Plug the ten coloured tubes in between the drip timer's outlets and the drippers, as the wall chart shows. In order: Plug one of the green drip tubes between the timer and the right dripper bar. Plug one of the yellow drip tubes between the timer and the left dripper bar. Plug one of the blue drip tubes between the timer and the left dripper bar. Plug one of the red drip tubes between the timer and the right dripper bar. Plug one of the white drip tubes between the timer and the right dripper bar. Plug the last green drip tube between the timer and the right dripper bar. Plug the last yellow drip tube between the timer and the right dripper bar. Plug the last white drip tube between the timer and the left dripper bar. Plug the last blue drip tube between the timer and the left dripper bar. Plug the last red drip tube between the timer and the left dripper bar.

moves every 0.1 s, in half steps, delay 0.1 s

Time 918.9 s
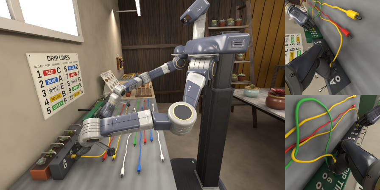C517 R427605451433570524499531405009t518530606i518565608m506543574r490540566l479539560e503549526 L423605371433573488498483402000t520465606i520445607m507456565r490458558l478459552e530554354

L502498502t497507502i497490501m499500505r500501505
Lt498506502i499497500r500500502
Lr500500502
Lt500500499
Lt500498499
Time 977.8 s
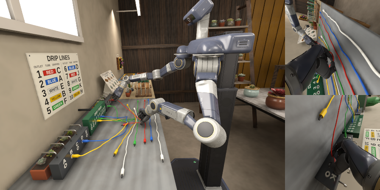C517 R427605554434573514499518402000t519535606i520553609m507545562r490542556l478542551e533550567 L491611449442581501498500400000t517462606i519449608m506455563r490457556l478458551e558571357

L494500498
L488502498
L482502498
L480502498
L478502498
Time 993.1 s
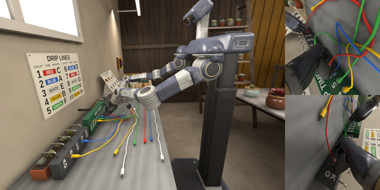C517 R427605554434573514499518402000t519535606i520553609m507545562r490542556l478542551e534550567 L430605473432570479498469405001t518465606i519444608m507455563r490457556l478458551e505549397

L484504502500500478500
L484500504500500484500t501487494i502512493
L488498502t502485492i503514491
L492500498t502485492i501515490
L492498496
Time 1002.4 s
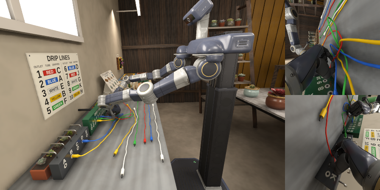C517 R427605554434573514499518402000t518535606i520553609m507545562r490542556l478542551e534550567 L439611483460579546425500434000t518463606i519448608m507455563r490457556l478458551e505548416

hold
hold
hold
L506500498
L510500498
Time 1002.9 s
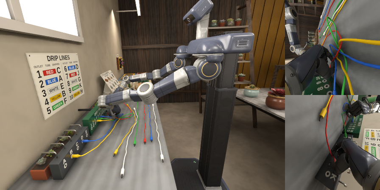C517 R427605554434573514499518402000t518535606i520553609m507545562r490542556l478542551e534550567 L439611483460579546425500434000t518463606i519448608m507455563r490457556l478458551e505549415

L512502496
L514502496
L516504496502502500500
L514504496
L510502498
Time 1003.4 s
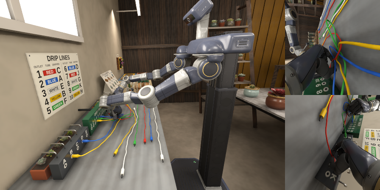C517 R427605554434573514499518402000t518535606i520553609m507545562r490542556l478542551e534550567 L442612483460579546425500434000t518463606i519448608m507455563r490457556l478458551e506552410

L506502498
hold
hold
Rr500501500
Rt500508496i500492494m500499503r500500501l500500501 Lt500496498i501503497m500500502r500501502l500501501
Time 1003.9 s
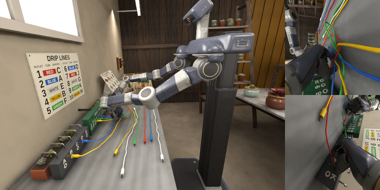C517 R427605554434573514499518402000t518535606i520553609m507545562r490542556l478542551e534550567 L443612482460579547424500435000t518463606i519448608m507455563r490457556l478458551e507553409

Rt499501499i499502497m500498507r500499506l501498503 Lt500502500i500494499m500501505r500501504l501503503
Rt500495500i499510499m500500508r501497506l501498507 Lt500507501i499489499m500500508r500503507l501502507
Rt500494501i499511500m500500508r500499507 Lt499508501i498489500r500502507
Rt499493503i498510502 Lt499507500i498491500m499500506r500501505l500500504
Ri499503501m500499503r500500503l500500502 Lt500502499i499494500m499501504
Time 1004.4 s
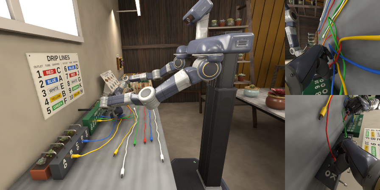C517 R426605554433573514498518402006t518532605i518562607m507544571r490540563l479539557e533550567 L443613483460579547424500435007t518469607i518438607m507455570r490460563l479461557e507553409

Rt500499500r500500502 Lm500500502r500500502l500500501
Ri500499500 Lt500499500i499498501m500501501
hold
Rt500501500 Li500501501
hold
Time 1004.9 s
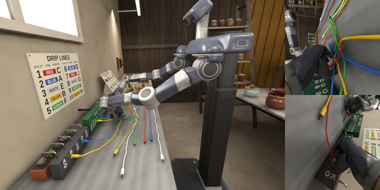C517 R426605554433573514498518402010t518529606i517565608m507543574r490540566l479539559e533550567 L443613482460579547424500435011t517470606i517433608m506457574r490460566l479461559e507553409

Li500502500
Li500502500
R504496498 L504494498i500502499
R510486498 L504476496i500502499e494488486
R516474498 L504454490500498500500
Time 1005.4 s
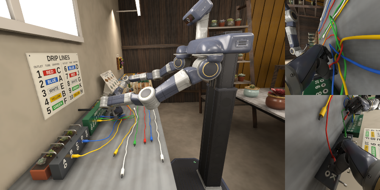C517 R427605554433573514499518402009t518530607i517565608m507543574r490540566l479539559e533550567 L443612483460579547424500435009t517470606i517435608m506457574r490460566l479461559e507553409

R522462498500502500500e518484522 L506434476498492502500i500501500
R526458495500504500500e525482526 L513428460498486502500
R526462483498506500500e522488522 L517444442496476504500
R521472468496508500500e518494514 L519464430494468506500
R515480462498508500500 L521478428494466506500
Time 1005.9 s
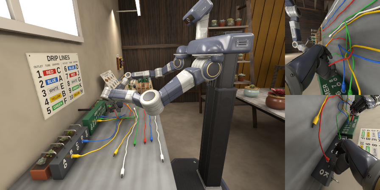C517 R432596552434573516495517402009t518530607i517565608m507543574r490540566l479539559e540547573 L445597472452579538435496424009t517470606i518436608m506457574r490460566l479461559e509552390

R511486462498508500500 L521484432496464504500
R509490460496508500500 L519488436496464504500
R507492462496508500500 L517490436494464504500
R507494464498508500500 L517492438494464502500e537494445
R507494464498508500500 L517494440494464502500
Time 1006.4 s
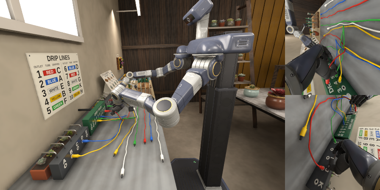C517 R434593541435574519487514402009t518530607i517565608m507543574r490540566l479539559e543546575 L449593453439578515464489407009t517470606i518436608m506457574r490460566l479461559e521555369

R507496464498508500500e494488502 L517494440494464502500
R507496464496508500500 L517494440496464502500
R507496464496508500500 L517496442496464500500
R505496466498508500500 L515496442496462500500
R503496466498508500500 L515496444496462500500
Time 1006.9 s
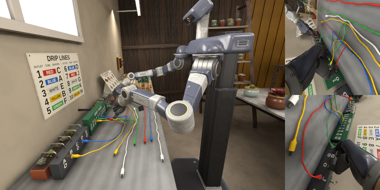C517 R436593532437575522479511403009t518530607i517565608m507543574r490540566l479539559e542544576 L453592435437577490498485401009t517470606i518436608m506457574r490460566l479461559e531554358

R505496466496510500500 L515498444496464500500
R505498466496510500500 L515498444496464500500
R503498466498508500500e484490494 L515498444498462500500
R503498466498508500500e484490494 L515500444498462502500
R505498466498508500500e484496492 L515500444500462502500
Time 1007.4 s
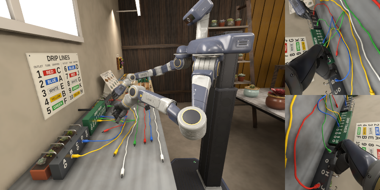C517 R437592523439575525471509405009t518530607i517565608m507543574r490540566l479539559e539542575 L457591419445576466532483407009t517470606i518436608m506457574r490460566l479461559e540559354

R503498466498508500500 L515500444500464502500
R503500468498508500500 L515500444500464502500
R503500466496508500500 L517500444500462502500
R503500466496510500500 L517500442500462502500e526514503
R501500466498510500500 L515500442502464504500e526514503
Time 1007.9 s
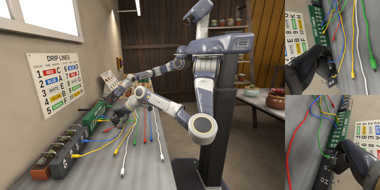C517 R437592514442576528464506407009t518530607i517565608m507543574r490540566l479539559e535542572 L461592403458576450563484424009t517470606i518436608m506457574r490460566l479461559e550565355

R501500466498508500500 L515502442502464504500e526518505
R501502464496508500500 L517502442502464504500e526518507
R501502466498508500500 L517502442502464504500
R501504464498508500500 L517504440502464506500
R499506464498508500500 L517504438500464506500
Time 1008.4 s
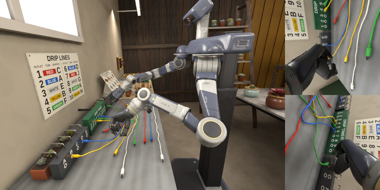C517 R437593504445577531456504410009t518530606i517565608m507543574r490540566l479539559e531547567 L466593386474576440586489450009t517470606i518436608m506457574r490460566l479461559e558570356

R497510464496508500500 L519506436500464506500
R497514464496508502500 L519508434502464508500
R495518468498508502500 L519514432500464508500
R491524470498508500500 L519520432500464508500e524514512
R487534474498508500500 L519530432500466508500
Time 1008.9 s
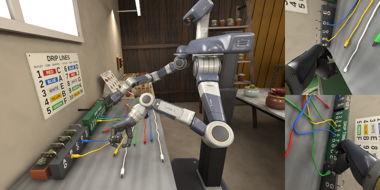C517 R436597495447578533449501414009t518530607i517565608m507543574r490540566l479539559e527553560 L471596367491576435598496482009t517470606i518436608m506457574r490460566l479461559e566575360

R486538482498508500500 L517540438498472506500
R488534490 L513546458498484504500
R492526496 L508544478500494502500
R496514500 L506526492
hold
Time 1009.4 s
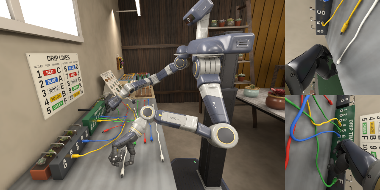C517 R432606491449579534446501416009t518530606i517565608m507543574r490540566l479539559e525558553 L474607355500575434600500499009t517470606i518436608m506457574r490460566l479461559e574579364

L502498500
hold
hold
hold
hold
R502500502
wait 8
R510486502 L494492518
R518470502e502490512 L485484538500502500500
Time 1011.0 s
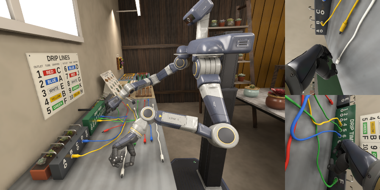C517 R432607491448579534446501416009t518530606i517565608m507543574r490540566l479539559e525558552 L474607355499575434600500499009t517470606i518436608m506457574r490460566l479461559e574580365

R526458503500508500500e504492512 L475478559500508500500
R536454505500514500500e508498510 L469476571500516500500
R546460513500520502500e516510510 L466476581500524500500
R554468523502524502500 L464476583500530500500
R557476529502526502500 L464478585500534500500e454484491
